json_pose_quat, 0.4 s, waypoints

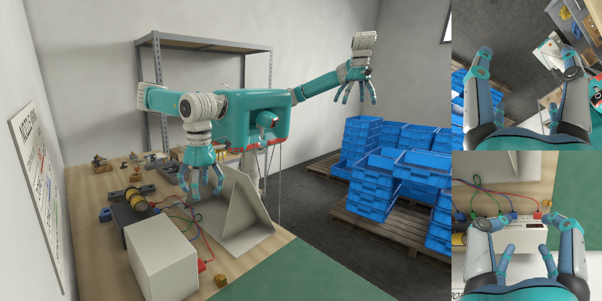R 430 -560 239, 0 -1 -100, 72 -69 1, 66, tips 0 -40 123, 39 0 123, 0 39 123, -39 0 123. L 466 130 433, 0 0 -100, 0 -100 0, 126, tips 0 73 123, 73 0 123, 0 -73 123, -73 0 123. Base. Camera 886 -806 510, -77 55 -30, 58 81 -1
{"right": {"position": [0.430, -0.560, 0.239], "rotation": [0.004, 0.920, 0.393, 0.000], "gripper": 0.066, "thumb": [0.000, -0.040, 0.123], "index": [0.039, 0.000, 0.123], "middle": [0.000, 0.039, 0.123], "ring": [-0.039, 0.000, 0.123]}, "left": {"position": [0.466, 0.130, 0.433], "rotation": [0.001, 1.000, 0.000, 0.002], "gripper": 0.126, "thumb": [0.000, 0.073, 0.123], "index": [0.073, 0.000, 0.123], "middle": [0.000, -0.073, 0.123], "ring": [-0.073, 0.000, 0.123]}, "base": [0.000, 0.000, 0.000]}

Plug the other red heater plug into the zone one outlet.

{"right": {"position": [0.374, -0.513, 0.306], "rotation": [0.002, 0.920, 0.392, -0.001]}, "left": {"rotation": [0.000, 1.000, 0.000, 0.000]}}
